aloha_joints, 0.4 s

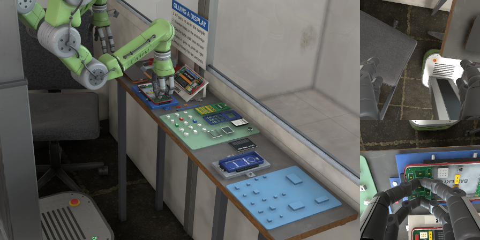R joints -11 -18 42 89 124 142 47, 430 -132 37, 5 0 -100, 2 100 0, 0, tips 18 -7 146, 18 9 147, -18 5 146, -18 -5 146. L joints 23 -37 62 90 66 -155 140, 352 314 78, 0 0 -100, 12 -99 0, 126, tips 18 74 147, 18 -74 147, -18 -74 147, -18 74 147. Torso joints 736. Base. Camera -405 -1746 961, 43 76 -49, 88 -47 5
[0.407, -0.640, 1.082, 1.576, 1.159, -2.709, 2.439, 1.00, 0.018, 0.074, 0.147, 0.018, -0.074, 0.147, -0.018, -0.074, 0.147, -0.018, 0.074, 0.147, -0.191, -0.322, 0.734, 1.556, 2.165, 2.476, 0.814, 0.00, 0.018, -0.007, 0.146, 0.018, 0.009, 0.147, -0.018, 0.005, 0.146, -0.018, -0.005, 0.146, 0.736, 0.000, 0.000, 0.000]

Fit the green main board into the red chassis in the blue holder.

[0.407, -0.642, 1.083, 1.576, 1.160, -2.710, 2.439, 1.00, 0.018, 0.074, 0.147, 0.018, -0.074, 0.147, -0.018, -0.074, 0.147, -0.018, 0.074, 0.147, -0.193, -0.328, 0.746, 1.559, 2.154, 2.488, 0.805, 0.00, 0.018, 0.012, 0.135, 0.018, -0.022, 0.129, -0.018, -0.022, 0.129, -0.018, 0.022, 0.128, 0.736, 0.000, 0.000, 0.000]
